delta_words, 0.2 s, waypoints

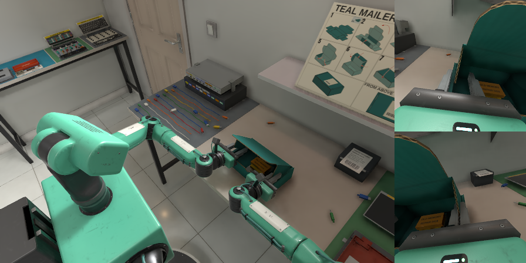R 233 805 563, 79 19 58, 59 1 -81, 2. L 112 804 722, 78 19 59, 60 -1 -80, 40. Base. Camera 895, -7 69 72, 99 10 0

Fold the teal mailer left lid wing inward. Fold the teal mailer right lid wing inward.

R tipaway 0 close 2 L left 20 up 10 near 10 tipnear 1 B500500500
